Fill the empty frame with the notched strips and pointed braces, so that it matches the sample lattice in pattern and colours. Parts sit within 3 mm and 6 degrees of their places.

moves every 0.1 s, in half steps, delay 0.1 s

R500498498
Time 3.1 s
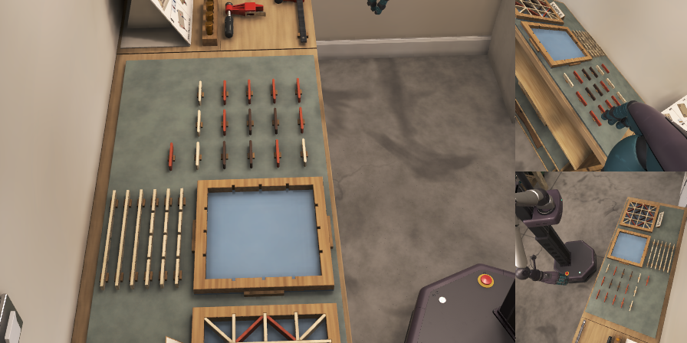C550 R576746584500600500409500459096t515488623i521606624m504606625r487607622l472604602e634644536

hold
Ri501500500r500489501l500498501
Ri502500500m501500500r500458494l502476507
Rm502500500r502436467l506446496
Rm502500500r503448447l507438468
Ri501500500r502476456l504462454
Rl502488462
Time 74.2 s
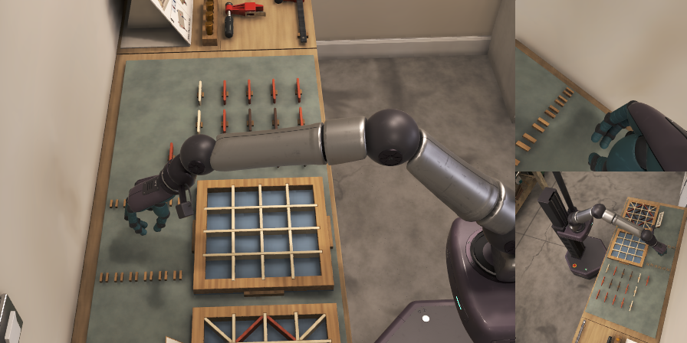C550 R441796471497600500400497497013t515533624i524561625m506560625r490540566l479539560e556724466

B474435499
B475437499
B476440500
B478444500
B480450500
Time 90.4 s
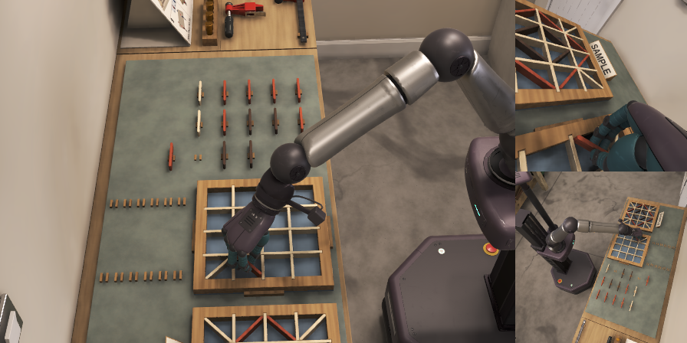C550 R489800444496600500427496431001t515539624i524554625m506555625r490543556l478541551e583716504

R502506502
R500508502498500498500
R498512502
R499512504
R499510504
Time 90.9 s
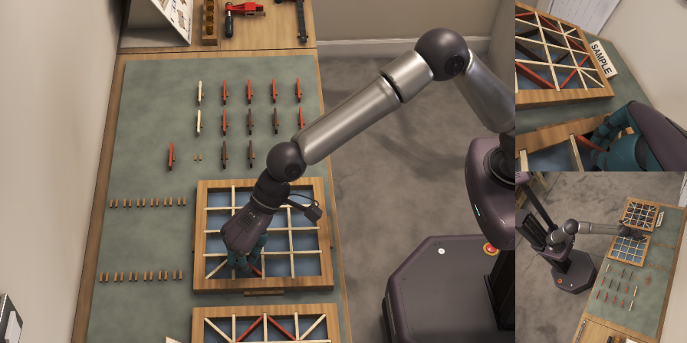C550 R489802444498600497427497431001t515539624i524554625m506555625r490543556l478541551e581718504

R501510504
hold
hold
R502500502
hold
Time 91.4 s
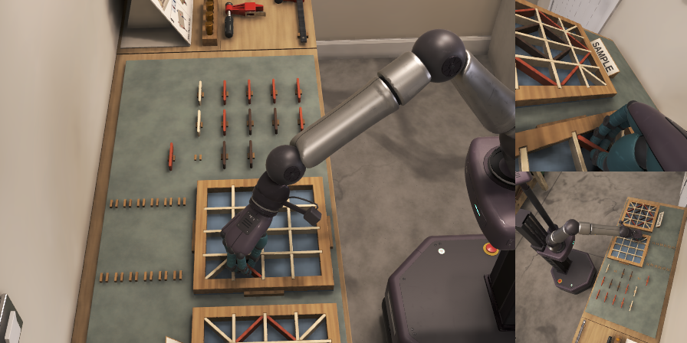C550 R489803444498600497427496431001t515539624i524554625m506555625r490543556l478541551e580718505

hold
R502498502t502508497i499496498m500496498
Rt500501500i500499500m500500501
Rt500498500i500502500m500502500
R502496502t500496500i500504500m500504500
R502492502
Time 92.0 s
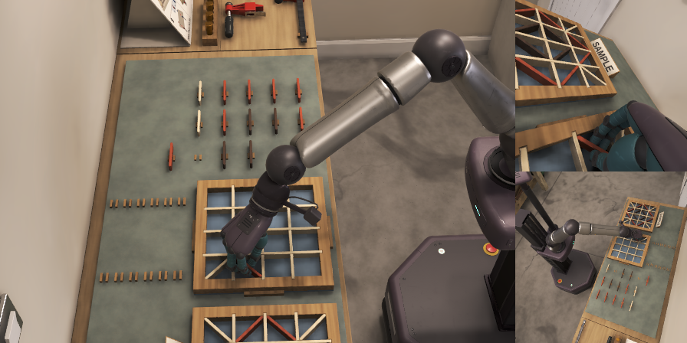C550 R489803444498600497427497431005t515536624i524556625m507556625r490543556l478541551e581718505

R502484502
R502474502m500503500
R499466504i500502500r500500503l500499501
R493462517500504500500m500501500r500497506l501498505
R481464537500510500500t500499500r500499504l500499504
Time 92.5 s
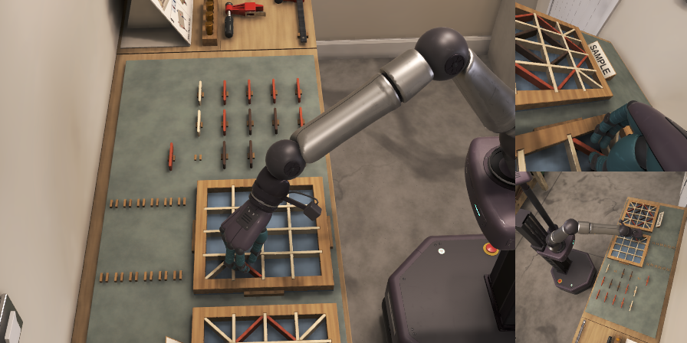C550 R489798445498600497427497432011t515534624i524560625m507560625r490542559l478540552e582717505

R465472564500518500500r500498506l500499503
R453480585500524500500r500499505l500500502
R442488601500528500500r500498503
R438494610500530500500r500500502l501500502
R435498616500530500500
